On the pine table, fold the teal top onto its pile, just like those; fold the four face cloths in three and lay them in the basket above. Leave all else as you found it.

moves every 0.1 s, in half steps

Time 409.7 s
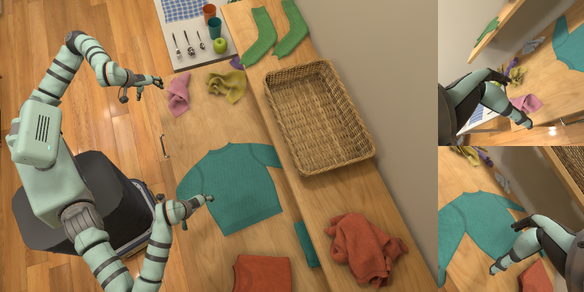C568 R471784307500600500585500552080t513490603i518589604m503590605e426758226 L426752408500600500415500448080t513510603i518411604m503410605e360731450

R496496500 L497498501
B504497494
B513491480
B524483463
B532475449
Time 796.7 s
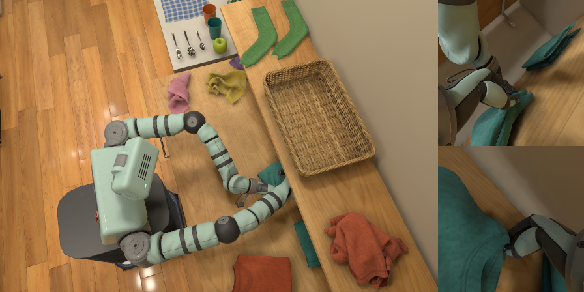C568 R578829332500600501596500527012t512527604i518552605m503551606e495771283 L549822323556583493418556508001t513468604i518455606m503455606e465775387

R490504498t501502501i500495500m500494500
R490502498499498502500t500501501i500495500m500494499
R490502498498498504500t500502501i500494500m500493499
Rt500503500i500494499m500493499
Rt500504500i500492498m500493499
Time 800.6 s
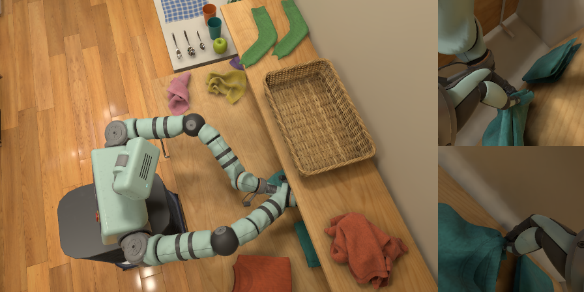C568 R583812325520598506594479527000t512531604i518544606m505542606e493758272 L556813318555583487419556517001t513468604i518455606m503455606e464771382

R512490483502500492500 L514488484500508500500
R509492484502500492500e509520491 L513490486500508500500
R509492486502500492500e508522488 L509492489500506500500
R504494491 L503494493498504499500
hold
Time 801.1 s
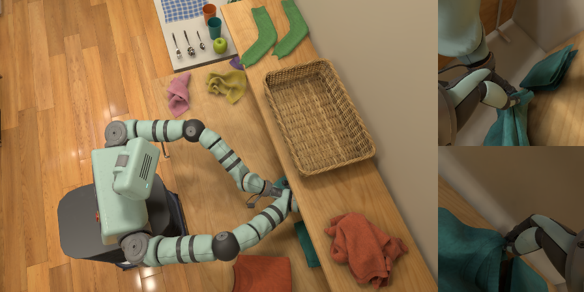C568 R587811321526596508592472527000t512531604i518544606m505542606e494759269 L560812313554583484420556523000t513468604i518455606m503455606e465772376

hold
hold
hold
hold
R493496501
L497496503
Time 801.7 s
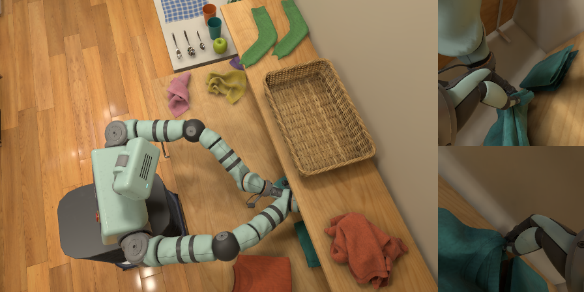C568 R587811321526596508592472527000t512531604i518544606m505542606e494759269 L560812314554583483420556522000t513468604i518455606m503455606e465772377

hold
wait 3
R499494497501500498500 L496494498
R503492497 L497492497500502500500
R506490496502500496500 L498490495500504500500
R506490496 L498490495500504500500
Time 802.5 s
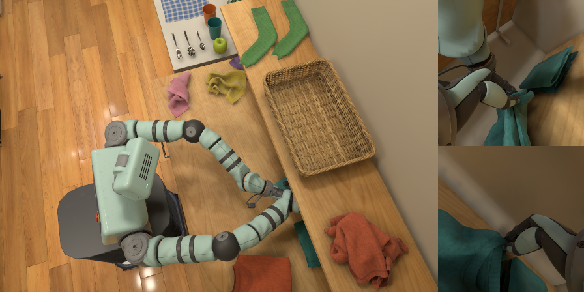C568 R588810321528596509592471527000t512531604i518544606m505542606e494760269 L560811313553583483421556523000t513468604i518455606m503455606e465771376

R504490495500500496500 L498490495
R503492497 L495490496500502500500
L495492497
R496496500501500498500 L496496500501502498500
hold
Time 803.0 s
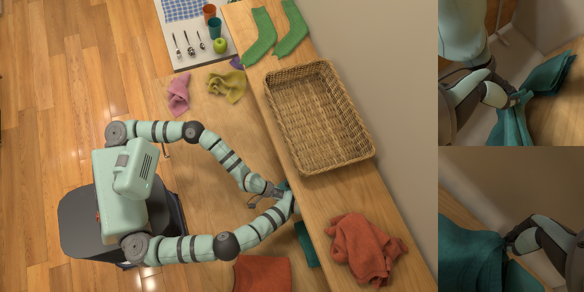C568 R590809320530595509591469526000t512531604i518544606m505542606e494761269 L560809311553583482421556525000t513468604i518455606m503455606e464771374

L497496503
hold
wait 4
B501496500
B502485500
B504470500
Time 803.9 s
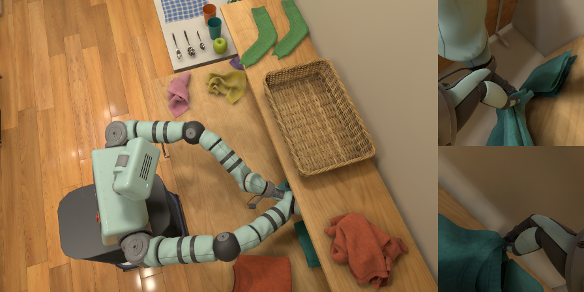C568 R591809319530595509591469527000t512531604i518544606m505542606e495761266 L561809310554582481422557525000t513468604i518455606m503455606e466771372

B506458501
B507453501
B506456500
B504468500
R489490510 B502484500
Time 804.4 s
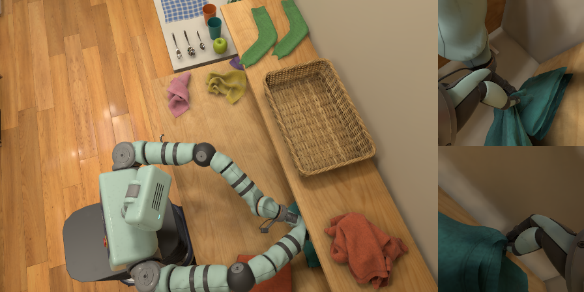C568 R601810296529595510591469526000t512531604i518544606m505542606e505761246 L572810287553583483421556526000t513468604i518455606m503455606e474771352

hold
hold
hold
hold
hold
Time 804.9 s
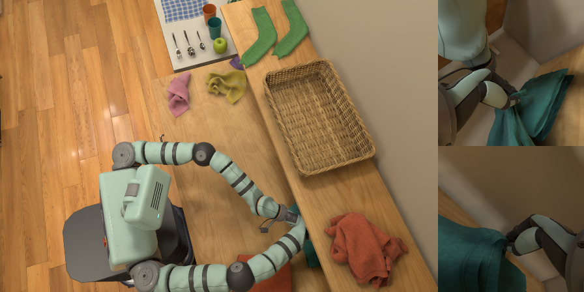C568 R600809297530595509591469527000t512531604i518544606m505542606e505761246 L571809289553583482421556525000t513468604i518455606m503455606e475771351

hold
hold
hold
hold
hold
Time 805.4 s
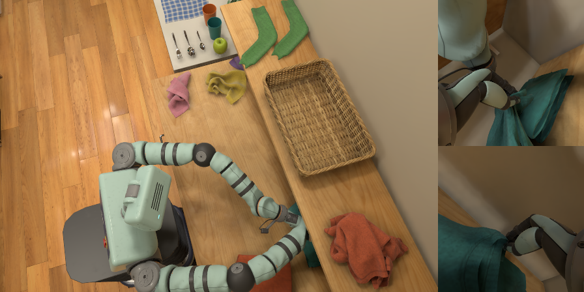C568 R601809297530595509591469527000t512531604i518544606m505542606e505761245 L571809288553583482421556525000t513468604i518455606m503455606e475771351

hold
hold
L495496502
hold
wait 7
R495492496 L496492498499504497500
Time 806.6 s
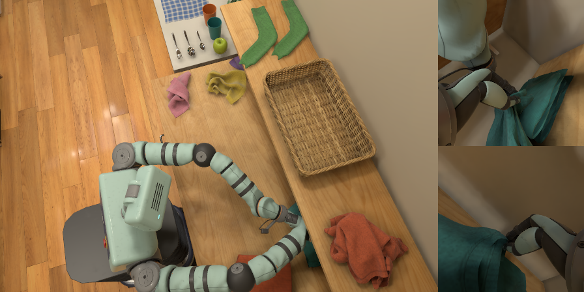C568 R601809297530595509591469527000t512531604i518544606m505542606e505761245 L571809288554582482422557526000t513468604i518455606m503455606e475771351

R495488491501502498500 L496488494499508497500
R495484487 L496484489499512497500
R496482485501502498500 L497482488499512497500
R497482488500504496500 L497482488497512497500
R497484488 L496484489497512497500
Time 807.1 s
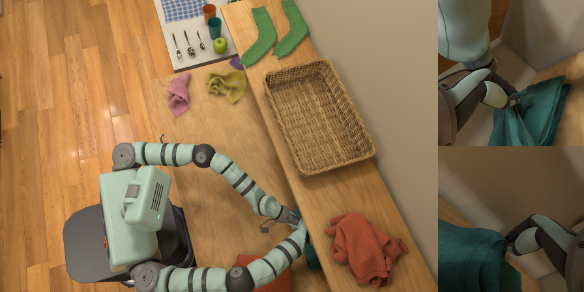C568 R601806293532594509591467524000t512531604i518544606m505542606e504758243 L572806284553581475426559533000t514468604i518455606m503455606e475771350

R496484489501502498500 L497486492499512497500
R496486489501502498500 L496486494500510496500
R496490494 L494490495499506497500
hold
hold
R493496501
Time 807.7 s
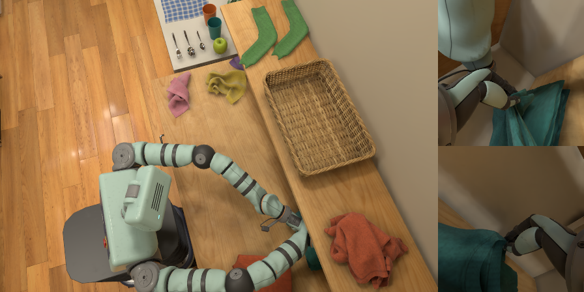C568 R602804291533594509591466523000t512531604i518544606m505542606e504757242 L572804283553580471429560537000t514468604i518455606m503455606e475770349

hold
hold
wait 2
L492498503
hold
hold
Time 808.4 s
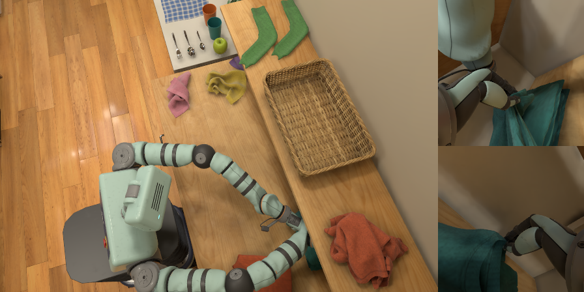C568 R601804291533594509591466523000t512531604i518544606m505542606e504757241 L572804283553580471429560537000t514468604i518455606m503455606e475770349

Li498522489
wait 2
B500495500
B500483500
B500470500
B500464500
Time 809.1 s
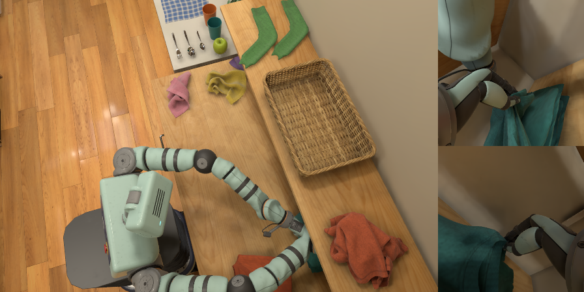C568 R604804283533594508591466523000t512531604i518544606m505542606e506757235 L574804275553580471429561537000t514468604i518456606m503455606e477770343

B500468499
R496496500 B500482499
hold
hold
hold
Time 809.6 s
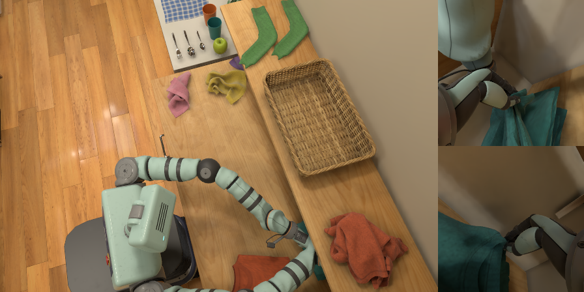C568 R606803277533594508591466523000t512531604i518544606m505542606e508757227 L576803269553579471429561537000t514468604i518456606m503455606e479770335

hold
L495502491
hold
hold
hold
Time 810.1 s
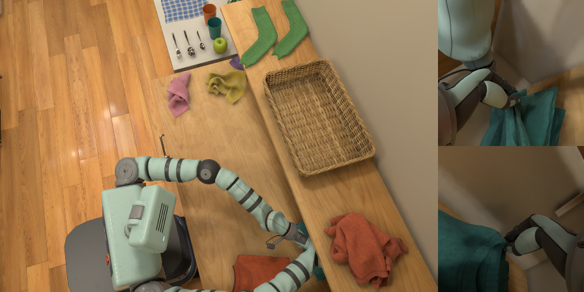C568 R606804276533594509591466523000t512531604i518544606m505542606e508757226 L576804267553580471429560537000t514468604i518456606m503455606e479770335

hold
hold
hold
L495496502
hold
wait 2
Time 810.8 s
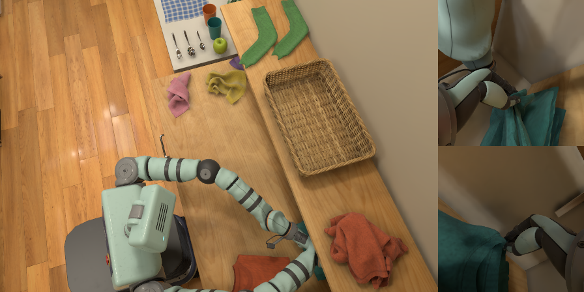C568 R606804276533594509591466523000t512531604i518544606m505542606e508757226 L576804268553580471429560537000t514468604i518456606m503455606e479770335

R494494504502498501500 L492498503498500495500
R493490506504496502500 L490494507494500489500
R493488506503496503500 L491490509493500486500
R493488506505496504500 L491490509493500486500
R493488506505494503500 L492490507492500488500
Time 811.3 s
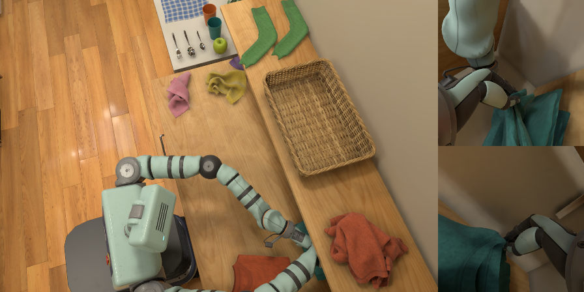C568 R605802277530595513591468525000t512531604i518544606m505542606e508758226 L575803269560573468435568534000t514468604i518456606m503455606e480778342

R493488506507494503500 L494488508494500489500
R493488506506496505500 L494488508494500489500
R493488506506496505500 L494488508493500490500
R492488507509496504500 L494490508497500492500
R493488506513496506500 L494490508497500492500
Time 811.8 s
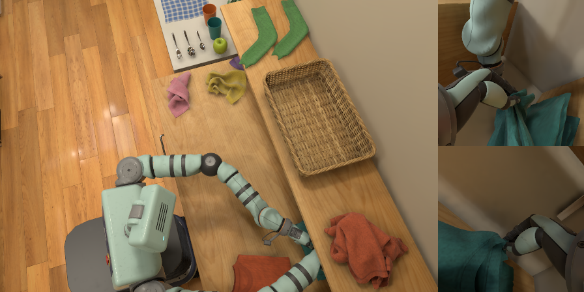C568 R605800279525595520591470527000t512531604i518544606m505542606e509761224 L575800271566566465441575531000t514468604i518456606m503455606e480785347

R493488506513496506500 L494488508496500494500
R493488506515496507500 L494488508496500494500
R496486505517496506500 L494486508496500494500
R494488504517494506500 L494486508498500495500
R493488506517494506500 L494488508498500495500
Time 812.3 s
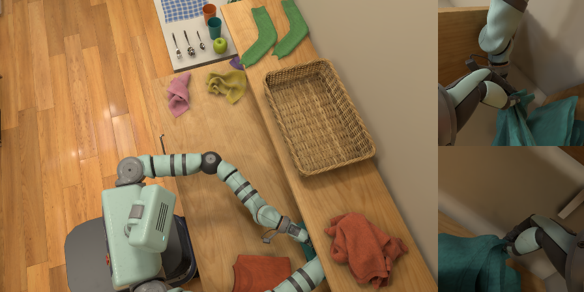C568 R605798280518592535592471527000t512531604i518544606m505542606e510765222 L574798272570562464445579529000t514468604i518456606m503455606e480789349

R492488507519494507500 L494488508
R492486507519494507500 L493486510
R491486509517494506500 L491484514
R491486514518496504500 L491482516
R491484516519494502500 L492484518
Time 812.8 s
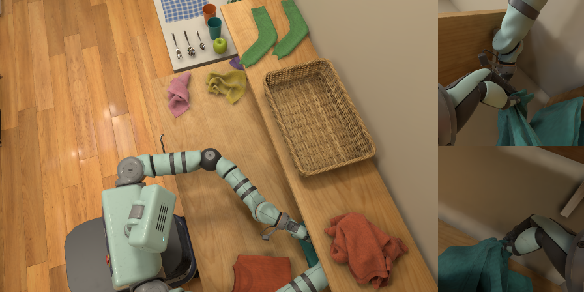C568 R604795283511586550592472527000t512531605i518544606m505542606e511769222 L573795275571560463447580528000t514468604i518456606m503456606e479788353

R489484515520494500500 L491484520
R487484518520494500500 L491482520
R488484521520494500500 L490482522498498499500
R488484521518496499500 L489482524e496488518
R488488521514496498500 L491484524500498500500e496486518
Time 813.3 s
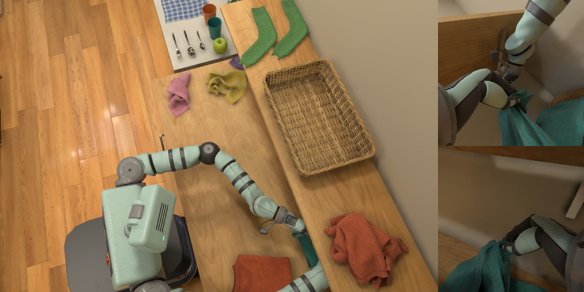C568 R602791289507575566591468526000t512532604i518543605m505542606e512773221 L571791281571560463447580527000t514468604i518456606m503456606e478785359

R487486523512496497500i498482491 L490486522e495492515
R486488525511498496500 L491488524e494496517
R484488526509498495500 L489486528500498500500e493496521
R484490526507498494500 L489488528e495498520
R486488525507500494500 L491488524e494496517
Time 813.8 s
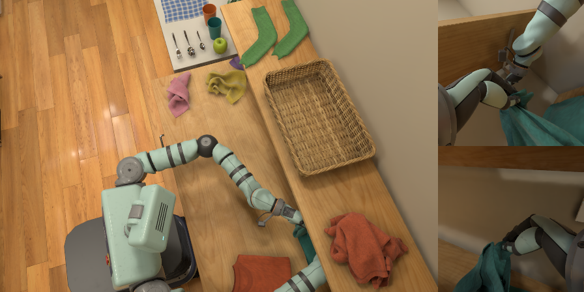C568 R600789295508568573589462525000t512532604i518543606m505542606e512775221 L570789288572560465446580526000t514468604i518456606m503456606e476783365

R489486519504500495500 L492488518e497496512
R490484513503500497500 L491484514e497494507
R491484509505500498500 L494484508e499492502
R493480506 L495480506e500488500
R494480504503500499500 L496480505500498500500
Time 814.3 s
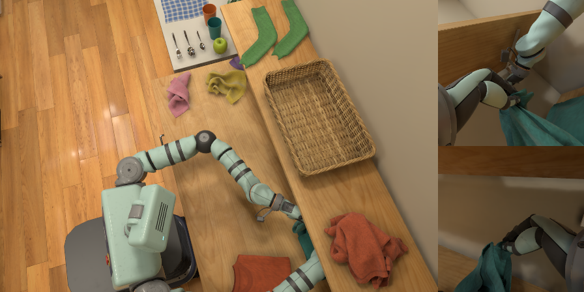C568 R599786299510565576588459524000t512532604i518543606m505542606e512774221 L569786291572560465446580526000t514468604i518456606m503456606e475780368

R494476504503500499500 L497476503
R493476501503500499500 L497476503
R493478501 L497476503
R493484501
hold
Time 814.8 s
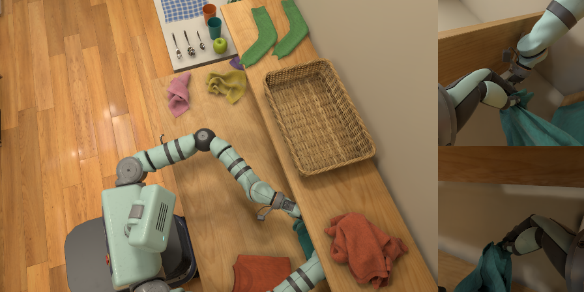C568 R599781299510563577588458523000t512532604i518543606m505542606e512773222 L569781291572560465446580526000t514468604i518456606m503456606e475776368

R496496500 L497496501
hold
hold
hold
R493494501 L496494500
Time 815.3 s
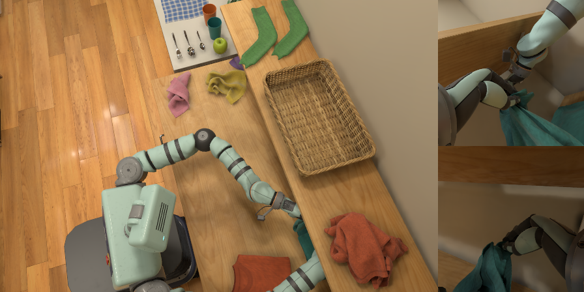C568 R599781299510563577588458523000t512532604i518543606m505542606e512773222 L569781291572560465446580526000t514468604i518456606m503456606e475776368

L498494499
hold
L497496501
hold
hold
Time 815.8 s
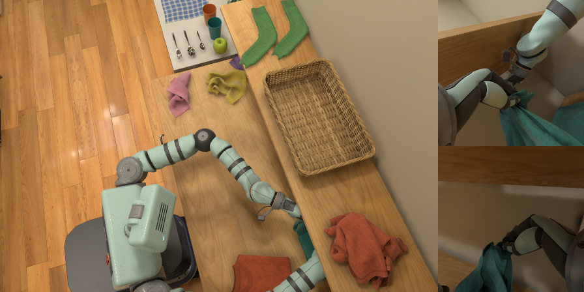C568 R599781299510563577588458523000t512532604i518543606m505542606e512773222 L569781291572560465446580526000t514468604i518456606m503456606e475776368

hold
hold
hold
hold
hold
hold
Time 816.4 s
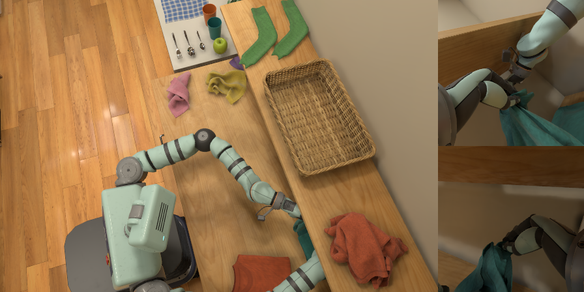C568 R599781299510563577588458523000t512532604i518543606m505542606e512773222 L569781291572560465446580526000t514468604i518456606m503456606e475776368

hold
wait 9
R495494506 L497500505
R497490512503498499500 L500506509
R497490516503494499500 L504508511500498500500
R497492516501494498500 L504510511502498501500
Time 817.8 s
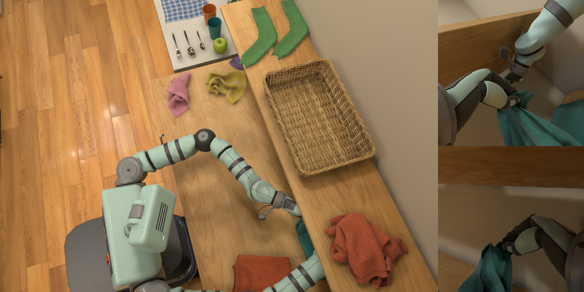C568 R599780302508562578587457525000t512532604i518543606m505542606e512774225 L570783293572561466445580526000t514468604i518456606m503456606e475777368

R495490515502494496500 L501510512
R494490513 L500506509499498502500
R494494508503498499500 L499502506
L497498501500500500500
R494496499500500500500 L497496501
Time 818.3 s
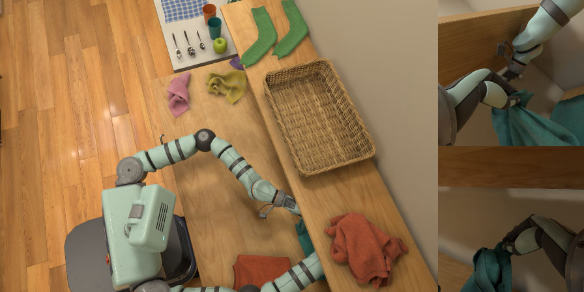C568 R600779304507561579586456527000t512532604i518543605m505542606e512775229 L571785294572561467444579525000t514468604i518456606m503456606e475778369

hold
hold
hold
hold
hold
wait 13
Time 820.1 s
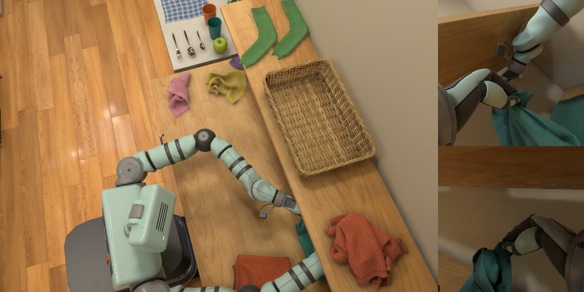C568 R600779304507561579586456527000t512532604i518543605m505542606e512775229 L571785294572561467444579526000t514468604i518456606m503456606e475778369

B500499498
B500498489
L496496498 B500496479
B500496477
B500497486
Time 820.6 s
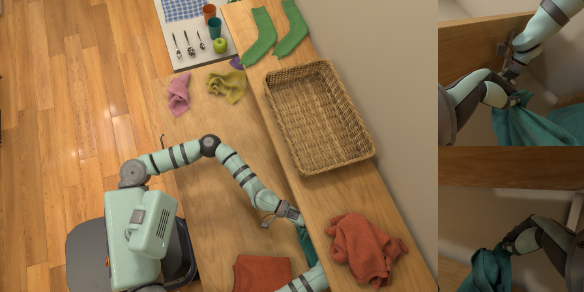C568 R601779290511561578587456522000t512532604i518543605m505542606e510775222 L572785282570562463446579529000t514468604i518456606m503456606e480778363

hold
hold
hold
hold
hold
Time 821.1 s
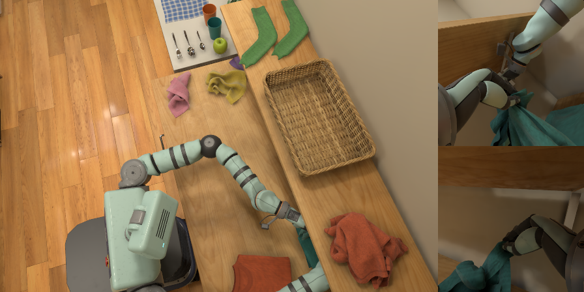C568 R601779291511561578587456522000t512532604i518543606m505542606e510775221 L572785282570561463446579529000t514468604i518456606m503456606e481778362

hold
hold
hold
hold
hold
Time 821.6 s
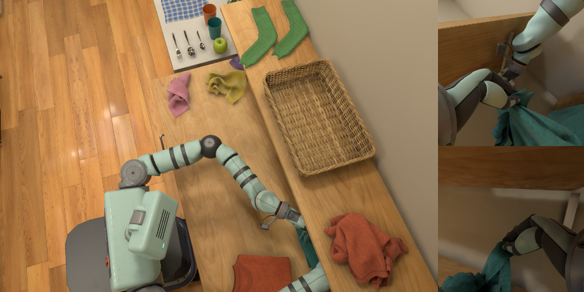C568 R601779290511561578587456522000t512532604i518543606m505542606e510775221 L572785282570561463446579529000t514468604i518456606m503456606e481778362

hold
hold
hold
hold
hold
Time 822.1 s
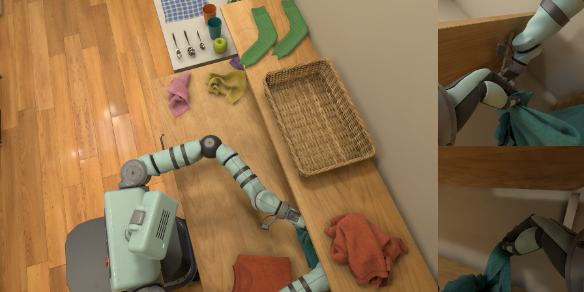C568 R601779290511561578587456522000t512532604i518543605m505542606e510775221 L572785282570561463446579529000t514468604i518456606m503456606e481778362

hold
hold
hold
hold
hold
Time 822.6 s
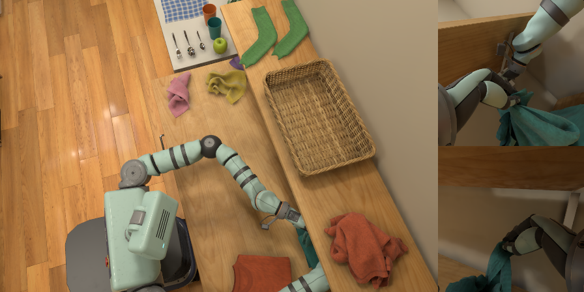C568 R601779290511561578587456522000t512532604i518543606m505542606e510775221 L572785282570561463446579529000t514468604i518456606m503456606e481778362

hold
hold
hold
hold
hold
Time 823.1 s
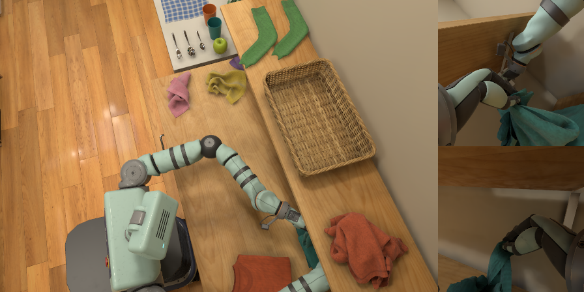C568 R601779290511561578587456522000t512532604i518543606m505542606e510775221 L572785282570561463446579529000t514468604i518456606m503456606e481778362

hold
hold
hold
hold
hold
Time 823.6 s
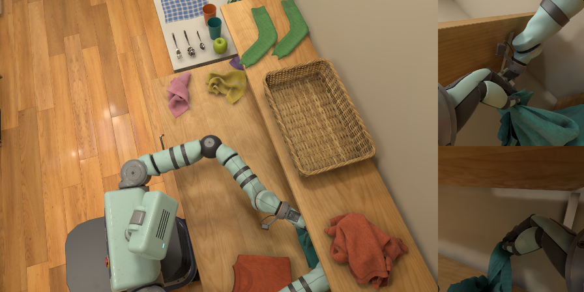C568 R601779290511561578587456522000t512532604i518543606m505542606e510775221 L572785282570561463446579529000t514468604i518456606m503456606e481778362

hold
hold
hold
hold
hold
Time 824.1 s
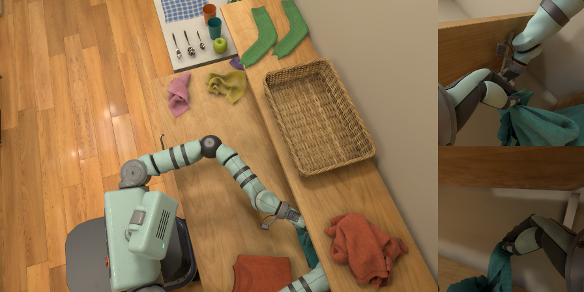C568 R601779290511561578587456522000t512532604i518543606m505542606e510775221 L572785282570561463446579529000t514468604i518456606m503456606e481778362

hold
hold
Le500490496
Le501480494
R494498495 L497498497
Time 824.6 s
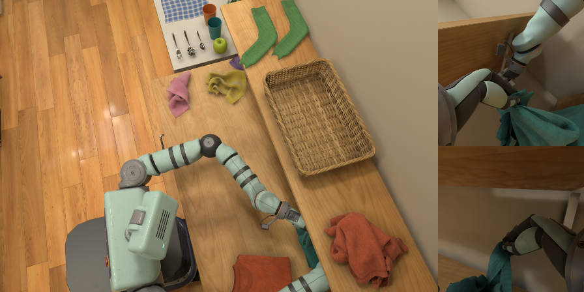C568 R601779290511561578587456522000t512532604i518543606m505542606e510775221 L572785282570561463446579529000t514468604i518456606m503456606e480775362

R497500488499500497500 L500502491
R499500482 L501504487
R500502480498502499500 L502506486
R498502479496502498500 L501506483
R498502479 L501506483500502500500
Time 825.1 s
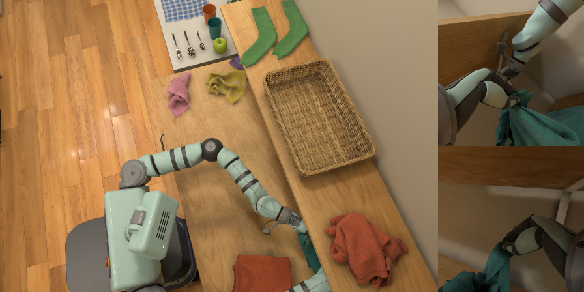C568 R603781285513562577587455522000t512532604i518543606m505542606e510776219 L573787278569561463446579529000t514468604i518456606m503456606e482777358

R499504478496502498500 L501508483
R501506478495502497500 L504508482
R501506478495502497500 L503508479
R500506476494504499500 L502508481500502500500
R500508476493504501500 L503508479
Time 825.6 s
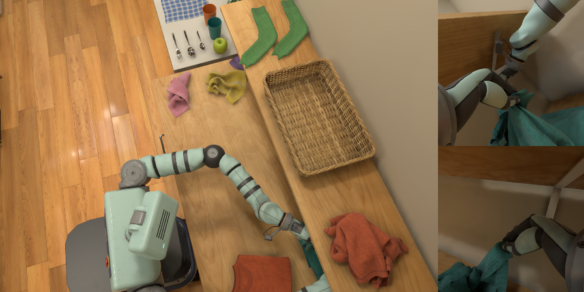C568 R605783278516566573587455522000t512532604i518543606m505542606e510777216 L575790272569562462446579530000t514468604i518456606m503456606e483780353

R501510478493504501500 L503506479500502500500
R501512478491504500500 L504508478
R500512476490504502500 L504508478500502500500
R500514476490504502500 L503508479502502501500
R502514477488504501500 L503508479502502501500
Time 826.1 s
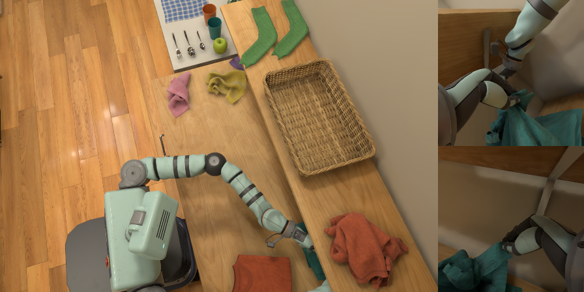C568 R607788271517572567588459522000t512532604i518543606m505542606e510777216 L577794266567563461446578532000t514468604i518456606m503456606e484782346

R501516478486506502500 L506510478500502500500
R499516482486506502500 L505512480500502500500
R499516482484506501500 L502512481
R499518482484506501500 L502514481500502500500
R499520484482508501500 L502516481501502503500
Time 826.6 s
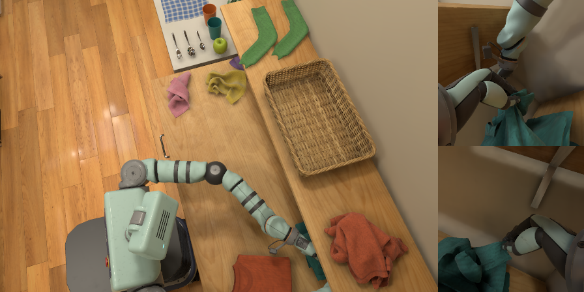C568 R610795265519581555590464523000t512532604i518543606m505542606e510776217 L579799260566563460446577533000t514468604i518456606m503456606e485785338

R498520486480508500500 L502518481
R496520485478508499500 L501516483
R497522488478508501500 L502518486502500501500
R497522488479506502500 L500516487
R495522491482506501500 L499516488501500503500
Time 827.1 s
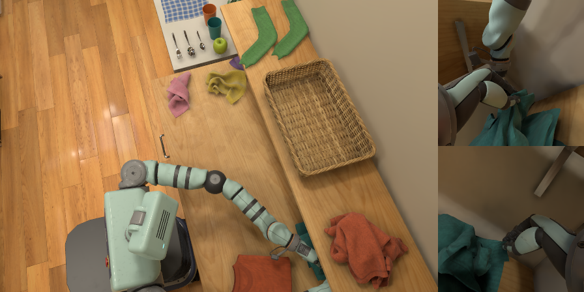C568 R611802261521590537592469523000t512532604i518543606m505542606e510775218 L581805255565565460445576534000t514468604i518456606m503456606e484789330

R496522494483506499500 L499516488
R496520494483504499500 L498514490502500501500
R494520493485504500500 L497514492502500501500
R494520495487504500500 L498512495501500503500
R494520495487504499500 L498512495501500503500
